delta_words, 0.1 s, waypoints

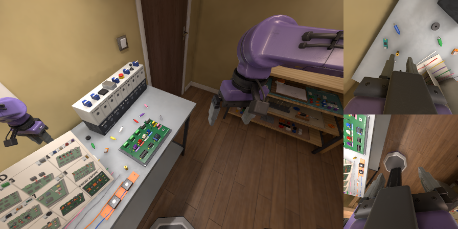R 171 304 260, 0 100 0, 100 0 5, 94. L -595 546 333, -7 100 1, 100 7 -1, 35. Base. Camera 1545, 0 74 68, 100 0 0

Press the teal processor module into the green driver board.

R right 0 tipaway 0 L left 66 down 51 near 13 ccw 3 tipleft 2 B500500500
